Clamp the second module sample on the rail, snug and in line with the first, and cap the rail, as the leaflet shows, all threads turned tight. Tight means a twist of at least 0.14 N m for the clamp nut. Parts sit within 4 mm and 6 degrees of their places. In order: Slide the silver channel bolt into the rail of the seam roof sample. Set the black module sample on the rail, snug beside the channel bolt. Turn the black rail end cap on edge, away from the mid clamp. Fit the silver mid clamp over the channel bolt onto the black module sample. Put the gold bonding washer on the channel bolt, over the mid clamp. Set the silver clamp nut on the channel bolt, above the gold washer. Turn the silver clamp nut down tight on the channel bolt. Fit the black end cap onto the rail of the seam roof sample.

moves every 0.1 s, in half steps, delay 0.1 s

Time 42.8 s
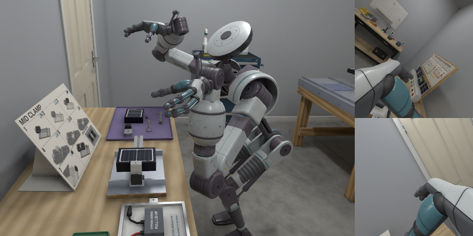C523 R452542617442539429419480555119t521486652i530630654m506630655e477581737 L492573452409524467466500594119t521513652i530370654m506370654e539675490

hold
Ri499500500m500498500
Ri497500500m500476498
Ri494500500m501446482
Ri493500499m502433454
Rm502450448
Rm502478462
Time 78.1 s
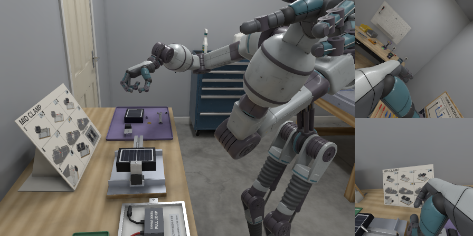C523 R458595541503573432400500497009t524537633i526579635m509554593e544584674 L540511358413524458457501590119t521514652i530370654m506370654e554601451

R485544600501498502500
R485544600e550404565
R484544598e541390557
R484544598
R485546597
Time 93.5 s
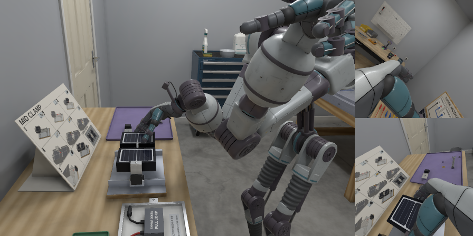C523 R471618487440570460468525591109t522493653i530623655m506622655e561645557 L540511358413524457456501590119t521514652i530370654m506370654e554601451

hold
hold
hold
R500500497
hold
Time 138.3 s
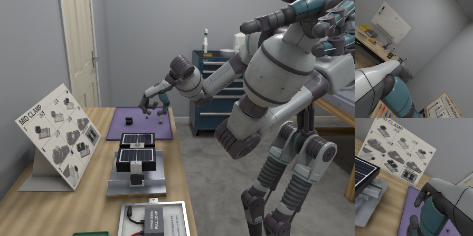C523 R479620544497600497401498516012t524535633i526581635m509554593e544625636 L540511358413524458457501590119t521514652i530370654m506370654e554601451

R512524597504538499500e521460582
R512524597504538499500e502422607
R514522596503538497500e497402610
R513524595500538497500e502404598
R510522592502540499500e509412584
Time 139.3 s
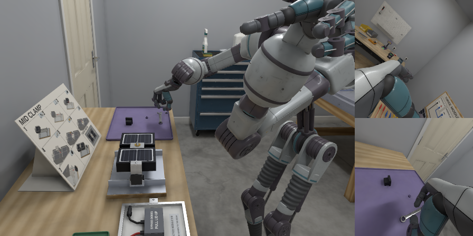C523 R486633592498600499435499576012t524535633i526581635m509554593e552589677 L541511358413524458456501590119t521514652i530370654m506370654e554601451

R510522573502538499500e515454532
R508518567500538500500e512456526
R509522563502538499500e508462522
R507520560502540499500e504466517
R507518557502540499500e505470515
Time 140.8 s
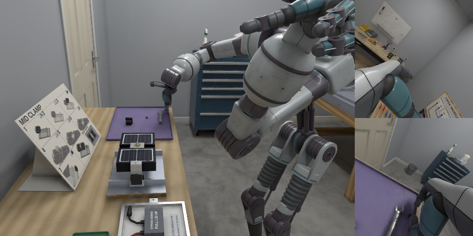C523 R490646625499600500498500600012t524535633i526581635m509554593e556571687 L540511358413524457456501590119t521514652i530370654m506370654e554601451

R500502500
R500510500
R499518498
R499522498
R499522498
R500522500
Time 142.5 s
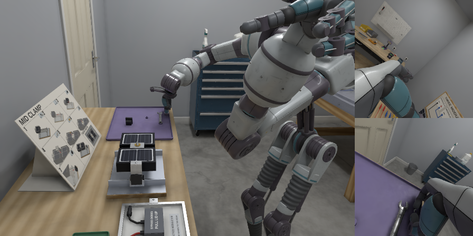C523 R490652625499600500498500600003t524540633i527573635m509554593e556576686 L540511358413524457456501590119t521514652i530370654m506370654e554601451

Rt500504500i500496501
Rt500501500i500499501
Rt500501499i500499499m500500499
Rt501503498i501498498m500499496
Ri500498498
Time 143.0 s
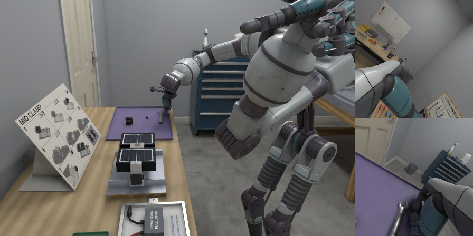C523 R490652624499600500498500600000t524542634i527570635m509554593e556576686 L541511358413524457456501590119t521514652i530370654m506370654e554601451

Ri500497499m500500496
Rt500503499m500500496
Rt500502499i500498500m500500496
Rm500500497
Rt500503499i500497499m500501498
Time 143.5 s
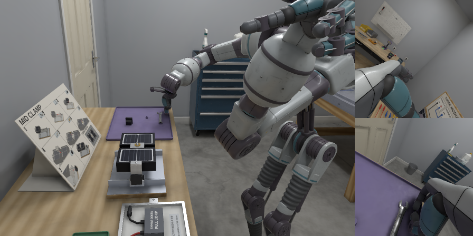C523 R490652624499600500498500600000t524542633i527570635m509554586e556576686 L541511358413524457456501590119t521514652i530370654m506370654e554601451

R500500500m500501498
R500494500t501504499m500501497
R500488500i501496499
R500480500m500500498
R499476496500492500500
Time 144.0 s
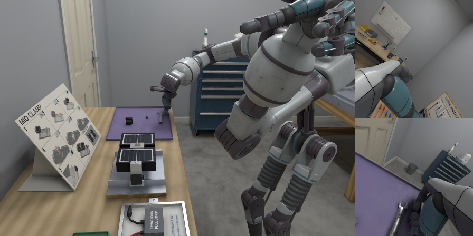C523 R490651624499600500498500600000t524542634i527570635m509555582e556574686 L540511358413524457456501590119t521514652i530370654m506370654e554601451

R497470487500478500500
R496472477500466500500
R497478471500462500500
R498484470500460500500
R497486469500460500500
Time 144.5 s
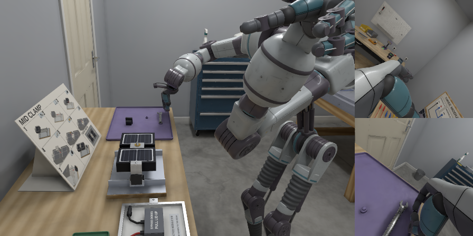C523 R489644620499600500474499597000t524542634i528570636m509555582e556569688 L541511358413524457456501590119t521514652i530370654m506370654e554601451

R496484464498460501500
R495484460498462501500
R493484456498462501500
R495484451499460498500
R494482450500460500500
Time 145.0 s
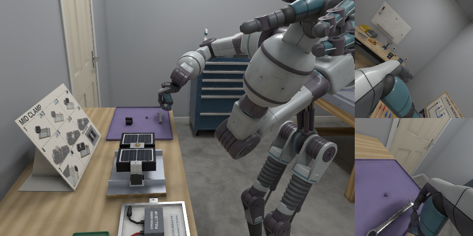C523 R488640609499600500441499581000t524542634i528570636m509555582e555567688 L540511358413524457456501590119t521514652i530370654m506370654e554601451

R493482446498460501500
R493482440498460501500
R492480438498460501500
R493482437499462498500
R491480434499462498500
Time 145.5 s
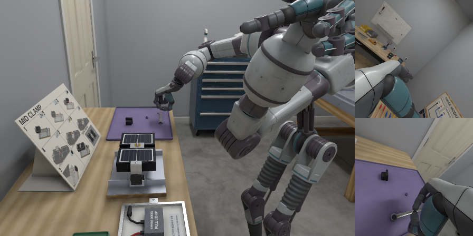C523 R486635594499600501416499555000t524542634i528570636m509555582e553572685 L540511358413524457456501590119t521514652i530370654m506370654e554601451

R491482431497460500500
R490480430498460501500e482518482
R491480428498460501500
R492480426498460501500
R490482424497460500500
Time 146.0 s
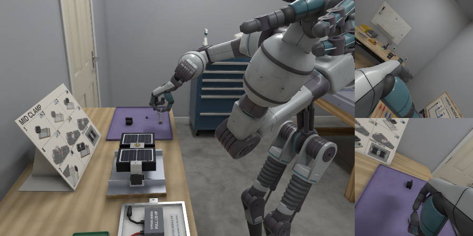C523 R484630576499600500402499522000t524542634i528570636m509555582e548579679 L541511358413524457456501590119t521514652i530370654m506370654e555601451

R489480423497462500500
R489480423498462501500
R490482421500460500500
R489480420499460498500
R489480420497460500500
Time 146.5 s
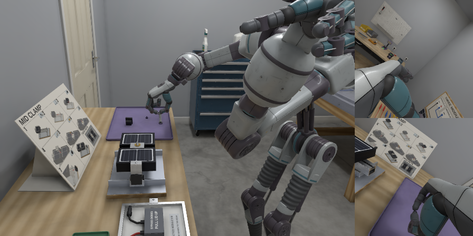C523 R482625556499600501401499486000t524542634i528570636m509555582e539588668 L540511358413524457456501590119t521514652i530370654m506370654e555601451

R489482420498460501500
R489484423498460501500
R490482421497460500500e462514453
R489482420497462500500e460510450
R488484421499462498500
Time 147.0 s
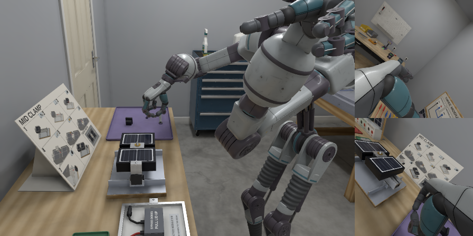C523 R479620535499600500413499452000t524542634i528570636m509555582e529593655 L540511358413525457456501590119t521514652i530370654m506370654e554601451

R489484423500460500500
R490486424498460501500
R490486424497460500500
R489486425497460500500
R488486428499460498500
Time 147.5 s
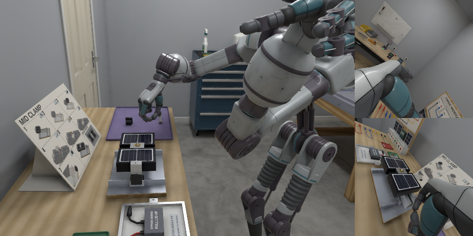C523 R476616514499600500435499424000t524542634i528570636m509555582e519595640 L540511358413524457456501590119t521514652i530370654m506370654e554601451

R490490430500462500500
R490488433500462500500
R491492434499460498500
R491490437497460500500
R492494441498462501500
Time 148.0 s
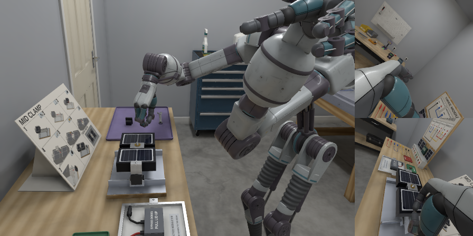C523 R473613496500600500467500406000t524542634i528570636m509555582e511594623 L540511358413524457456501590119t521514652i530370654m506370654e554601451

R492494444500462500500
R493496446500460500500
R493496448499460498500
R492498451500460500500
R493500456500462500500
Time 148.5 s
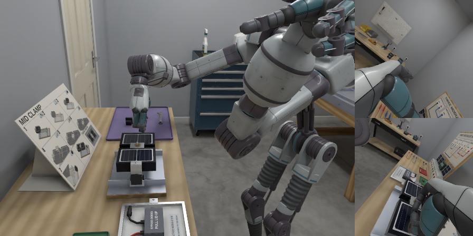C523 R471612482500600499502499400000t524542634i528570636m509555582e505592606 L540511358413525457456501590119t521514652i530370654m506370654e554601451

R493500458500462500500
R494504463500460500500
R494504466498464501500
R497508471500474500500
R497510479500486500500
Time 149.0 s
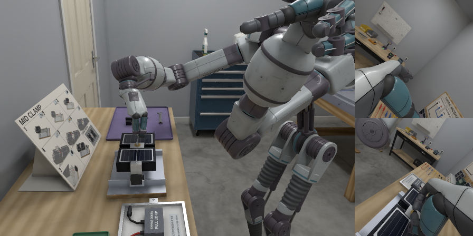C523 R470613472499600499535499406000t524542634i528570636m509555582e502590591 L540511358413525457456501590119t521514652i530370654m506370654e554601451

R498512483500494500500
R499514490
R499506496
R499502498
hold
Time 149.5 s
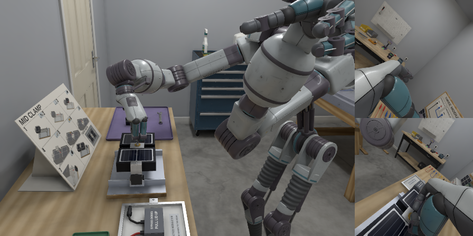C523 R469615469500600499539500408000t524542634i528570636m509555582e502590588 L540511358413524457456501590119t521514652i530370654m506370654e554601451

hold
R500504500
R500506500
R500508500
R500506500
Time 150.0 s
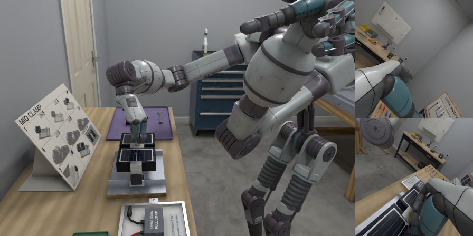C523 R469616469500600499539500408000t524542634i528570636m509555582e502591588 L540511358413524458456501590119t521514652i530370654m506370654e554601451

R500506500
R500506500
R500508500
R500508500i500496497m500501499
R500506500
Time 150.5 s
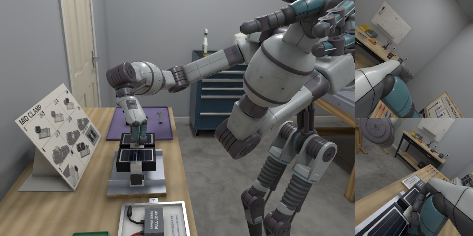C523 R469618469500600499539500408000t524542634i527570636m509555581e503592588 L540511358413524457456501590119t521514652i530370654m506370654e554601451

R500506500
hold
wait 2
R498502501500512497500
R498500501500530497500e501502526
R498500501500552500500
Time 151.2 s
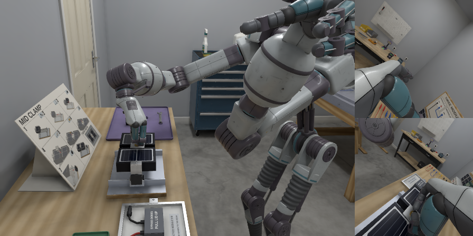C523 R469618469501600500534499406000t524542634i527570635m509556581e503592590 L540511357413525458456501590119t521514652i530370654m506370654e554601451

R498500501501568502500
R498500501500582500500e521534534
R498500501500588500500
R498500501498592501500
R498500501500596503500
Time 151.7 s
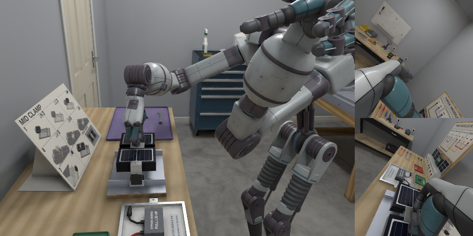C523 R469618469501600500468500405000t524542634i527570635m509556581e507598598 L541511358413524458456501590119t521514652i530370654m506370654e554601451

R500500500501598502500
R498500501501604502500
R498500501501608502500
R501500502503612503500
R501500502504600502500
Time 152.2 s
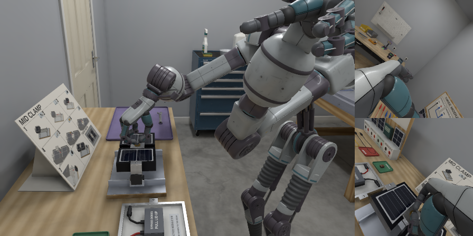C523 R468618470502600498406501467000t524542634i527570635m509556581e511606583 L540511358413524457456501590119t521514652i530370654m506370654e554601451

R501500502504568502500
R501500502504542502500e502498456
R500500503504530502500
R502498499503526500500e486474478
R502498499501526502500e453422503
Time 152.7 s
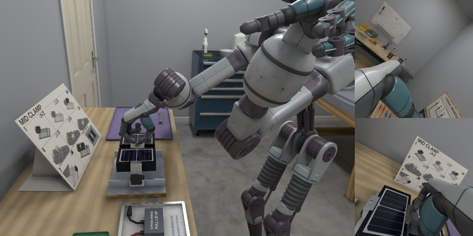C523 R468618470501600499402501517000t524542634i527570635m509556581e512606571 L540511358413524457456501590119t521514652i530370654m506370654e554601451

R500500500501528502500e438394514
R500500503502528499500e444394506
R501500502500530497500e451394495
R500500500502540499500e453374482
R498498501502548499500e463372469
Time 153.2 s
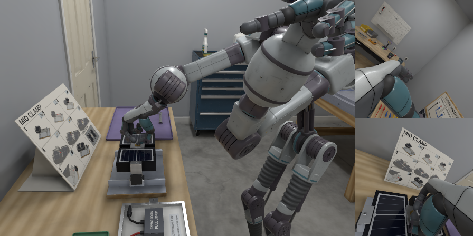C523 R469619470500600499409500543000t524542634i527570635m509556581e497577571 L540511358413524457456501590119t521514652i530370654m506370654e554602451

R498498501502536499500e481416474
hold
hold
hold
R503502500500490500500i501496499e495482512
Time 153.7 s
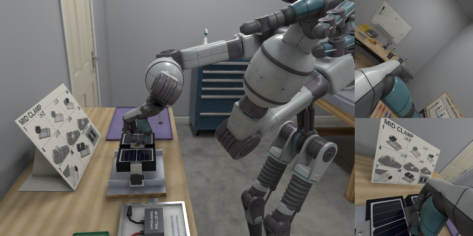C523 R468619470500600500420500560000t524542634i527570635m509556581e495566567 L540511358413524458456501590119t521514652i530370654m506370654e554601451

R506506500498478501500t500501500i500499500e491476523
R504504502498458501500t500499500i500501500
R503504500499440498500
R500502500499420498500t500498500e491476582
R498500501499404498500t500498500i500501500
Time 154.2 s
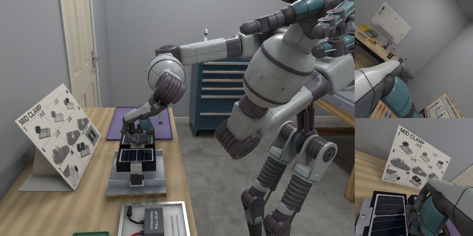C523 R469619470500600500404500529002t524541634i527572635m509556581e493560579 L540511358413524458456501590119t521514652i530370654m506370654e554601451

R498498501497396500500t500497500i500502499e497474608
R498500501497394500500t500497500i500503499
R497498500497398500500t500498500e506484593
R496498498496402498500t500499500
R496498498496412498500t500501500e507484557
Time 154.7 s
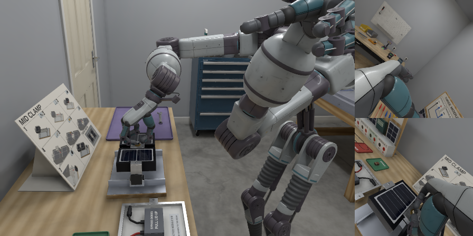C523 R469619470500600501418501443007t524538634i527575634m509556581e493555601 L541511358413524458457501590119t521514652i530370654m506370654e554601451

R496500498496422498500i500501501m500499505
R499498498496428498500t500502500m500500507
R499500498496430498500m500500507
R496498498496432498500i499501500m500500507
R496498498499434498500m500499505
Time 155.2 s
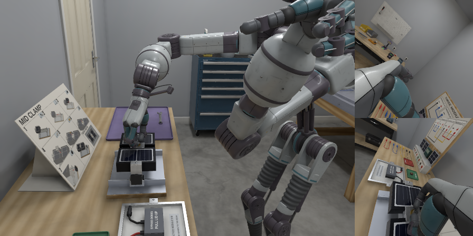C523 R469619470500600500473500404005t525540634i527575635m509555588e493553606 L541511358413524458456501590119t521514652i530370654m506370654e554601451

R499500498499434498500m500499504e498518476
R500502497499430498500e496514464
R500500497499428498500
R499498496499420498500e497522434
R502500496502412499500
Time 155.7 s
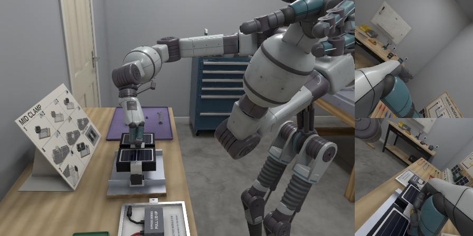C523 R468619469500600499534499406005t525540634i526576635m509554593e493558596 L540511358413524457456501590119t521514652i530370654m506370654e554601451

R502500496502404499500
R503500497502398499500e502502382
R503500497502404499500
R503498497503420500500
R503498497503446500500
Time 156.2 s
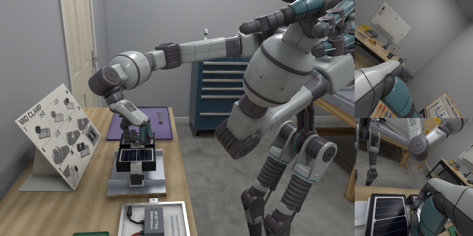C523 R469619469501600498593499463005t524540634i526576635m509554593e493560570 L540511357413525457456501590119t521514652i530370654m506370654e554601451

R502498499503474500500
hold
hold
hold
R500502503501508502500t499504499i500497500e496494511
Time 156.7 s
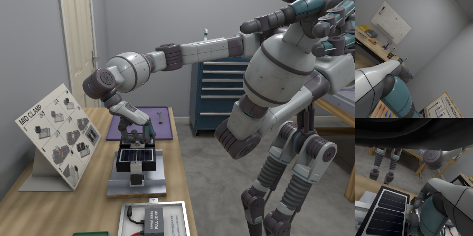C523 R469619469501600499598499480005t524540634i526576635m509554593e494559565 L540511358413524457456501590119t521514652i530370654m506370654e554601451

R500502503500518500500t500505499i501495500e495496525
R497500503500534500500
R497500503500550500500t500499500i500495500
R497502503500574500500t500500499i500499499e495508589
R498502501500592500500t500502499i500498499m500500498
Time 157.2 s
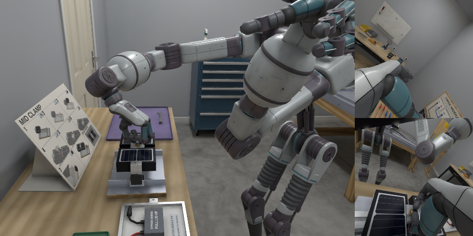C523 R468619469500600500588500452000t524543633i527571635m509554593e493560578 L540511357413524458456501590119t521514652i530370654m506370654e554601451

R498500504498598501500t501503499i500500499m500500496e498494615
R500500503497594500500t501504499i501497499e499474603
R500500503497584500500m500500496e501456584
R500500500497572500500t501504499m500500496e498430559
R500500500496566501500t501504499i500495498m500500496e498404538
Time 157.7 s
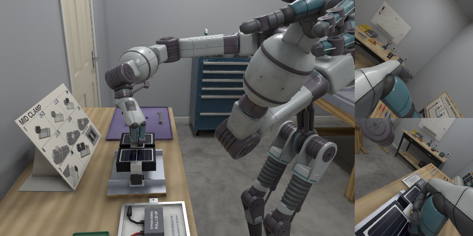C523 R468619470501600501526501404000t524544633i527572635m509554588e492550599 L540511358413524458456501590119t521514652i530370654m506370654e554601451

R501500502498562501500t501505498m500500496e500402524
R501500502498558501500t501506498i501494497m500500496
R501504502498554501500t501507498i501494497e501438502
R501502502500552500500m500501497e502438490
R503502500500550500500i501493497m500501497
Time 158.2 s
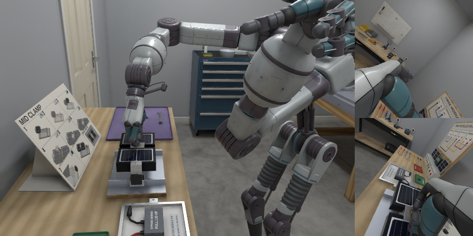C523 R468619470501600499474500403000t524544633i527572635m509554582e492530602 L541511358413524457456501590119t521514652i530370654m506370654e554601451

R503504500501554502500
R503504500501560502500e498498486
R502504499501562502500
R502504499501570502500
R502504499501582502500e494512450
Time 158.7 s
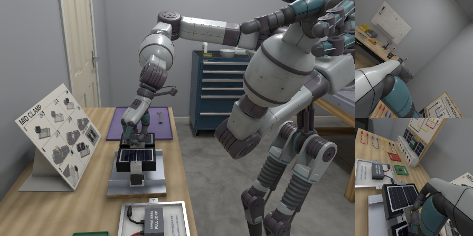C523 R468619470501600499430500429000t524544633i527572636m509555579e492529598 L540511358413524457456501590119t521514652i530370654m506370654e554601451

R503504497501594502500
R503504497503602503500e496508406
R503504497504608502500
R503504497504608502500e503516387
R505504496504602502500
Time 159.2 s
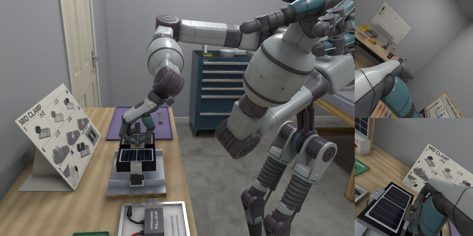C523 R469619471501600498400501509000t524544633i527572636m509555579e491533577 L541511358413524457456501590119t521514652i530370654m506370654e554601451

R503502497506586500500e508522411
R503502497504562499500
R500504497503532500500
hold
hold
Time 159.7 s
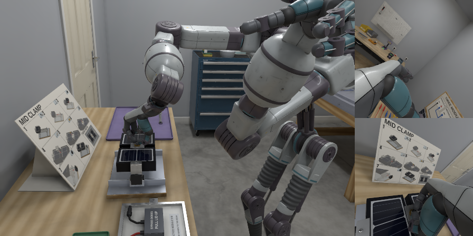C523 R469619470500600498421501561000t524544633i527572636m509555579e492537564 L540511358413524457456501590119t521514652i530370654m506370654e554601451

hold
R500502497502490499500t501504498i501496498
R499504498502478499500t500501500i500499500
R499504498500458500500t500499500i500501500e496484532
R500502500500440500500
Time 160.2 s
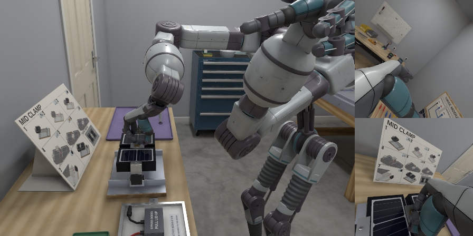C523 R469619470500600499415501552000t524544633i527572636m509555579e492535567 L541511358413524458456501590119t521514652i530370654m506370654e554601451

R498502501500418500500t500498500i500501500e494476573
R497502503500404500500t500498500i500502500
R497500503497396500500t500496500i500503500e498482602
R498500501497394500500t500496500i500503499
R497498500497398500500t500498500e504492591
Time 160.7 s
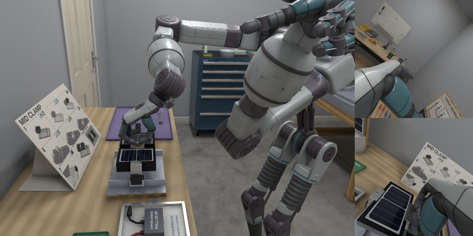C523 R469620470500600501403500476004t524541633i527575636m509555579e491530589 L540511358413524458457501590119t521514652i530370654m506370654e554601451

R496498498497404500500m500499506e506490571
R496498498496418498500t500501500m500498509e506474547
R497500500496432498500m500498509
R499498498499440498500m500500507e505478515
R499500498499442498500m500501505
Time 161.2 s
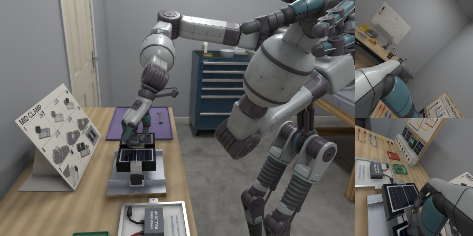C523 R469619470500600500445500417004t524540633i527577635m509553588e492525599 L540511358413524458456501590119t521514652i530370654m506370654e554601451

R496498498499446498500
R497500500499448498500
R497500497497450500500e496560514
R499502498499450498500e496592514
R500502500500444497500e498618507
